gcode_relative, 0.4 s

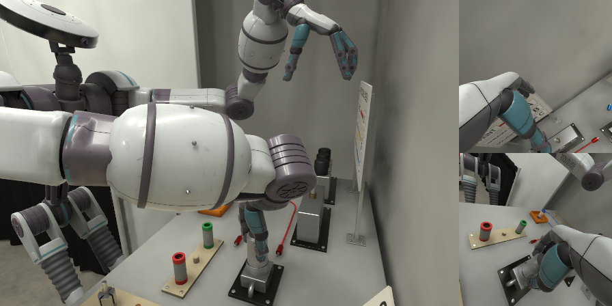R 746 -31 970, 1 1 -100, -64 77 0, 47, tips 20 24 153, 30 91 154, 5 92 154. L 819 203 1333, 0 0 -100, -100 0 0, 119, tips 22 14 152, 30 -130 154, 6 -130 154. Base. Camera 940 -489 1334, -46 84 -29, 88 47 -4

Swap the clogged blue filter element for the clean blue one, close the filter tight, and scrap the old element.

T1 G91 G1 X1.5 Y-0.8 Z-0.7 A0.0 B-0.2 C47.6 S47.7
T1 M100 (index) -0.8 1.2 0.0
T1 M100 (middle) 1.0 0.0 0.3
